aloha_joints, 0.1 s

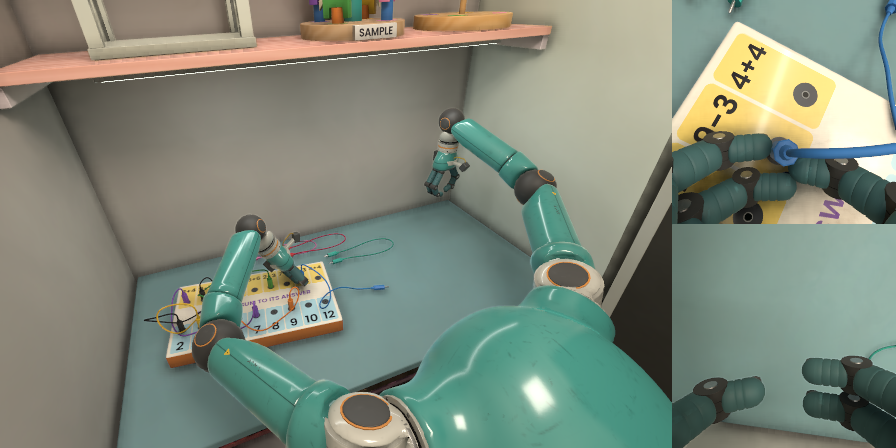R joints 116 78 -56 58 87 -112 -84, 601 -454 173, 0 1 -100, -3 100 1, 22, tips 0 -20 129, 12 19 131, -12 19 131. L joints 104 46 -48 68 97 -89 49, 627 61 47, -8 -46 -88, -99 -6 13, 2, tips 0 11 129, 12 -15 132, -12 0 126. Torso joints 299. Base. Camera -77 373 716, 72 -44 -54, -55 -84 -4
[1.821, 0.799, -0.839, 1.181, 1.696, -1.552, 0.847, 0.01, 0.000, 0.011, 0.129, 0.012, -0.015, 0.132, -0.012, 0.000, 0.126, 2.029, 1.364, -0.977, 1.017, 1.525, -1.953, -1.462, 0.18, 0.000, -0.020, 0.129, 0.012, 0.019, 0.131, -0.012, 0.019, 0.131, 0.299, 0.000, 0.000, 0.000]

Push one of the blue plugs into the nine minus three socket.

[1.837, 0.798, -0.832, 1.174, 1.703, -1.568, 0.853, 0.08, 0.000, 0.016, 0.129, 0.012, -0.019, 0.132, -0.012, -0.005, 0.126, 2.030, 1.364, -0.977, 1.016, 1.524, -1.953, -1.463, 0.18, 0.000, -0.020, 0.129, 0.012, 0.019, 0.131, -0.012, 0.019, 0.131, 0.299, 0.000, 0.000, 0.000]
